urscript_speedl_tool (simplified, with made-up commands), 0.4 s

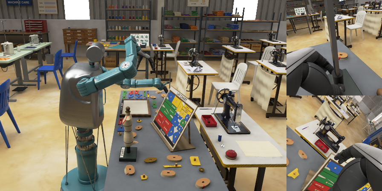R 16 427 1828, 0 100 0, 100 0 3, 96, tips 15 -12 123, 21 106 124, 4 106 125. L 250 782 2264, 57 82 3, 1 3 -100, 10, tips 16 -29 124, 16 -63 125, 6 -45 62. Base. Camera 854, 0 33 94, 100 -1 0

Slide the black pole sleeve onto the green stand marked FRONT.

right: speedl(in_tool([0.000, 0.000, 0.000, 0.00, 0.00, 0.00]), a=5)
right: rq_move(0)
right: set_thumb([0.000, 0.000, 0.000])
right: set_index([0.000, 0.000, 0.000])
right: set_middle([0.000, 0.000, 0.000])
left: speedl(in_tool([-0.012, 0.001, 0.017, 0.01, 0.00, -0.02]), a=5)
left: rq_move(231)
left: set_thumb([-0.002, 0.030, 0.008])
left: set_index([-0.004, -0.028, 0.007])
left: set_middle([0.000, 0.000, 0.000])
set_base([0.000, 0.000, 0.000])
